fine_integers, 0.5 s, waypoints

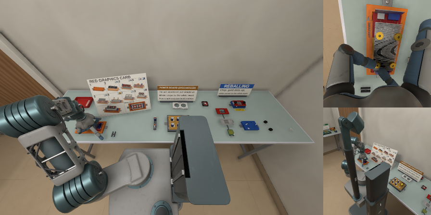R 441 -280 37, 9 -8 -99, -66 -75 0, 13, tips 0 -16 127, 124 0 138, 0 16 127, -124 0 138. Base. Head -90 52. Camera -60 88 745, 0 -62 -79, -100 0 0
44125,-28038,3686,28946,-10902,1759,1311,0,-1576,12701,12442,0,13771,0,1635,12728,-12368,0,13806,0,0,0,-15706,9069

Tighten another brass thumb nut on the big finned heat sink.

44125,-28047,3686,28948,-10898,1758,0,0,-1029,12488,12287,0,13926,0,642,12371,-12271,0,13903,8,-1,0,-15702,9069
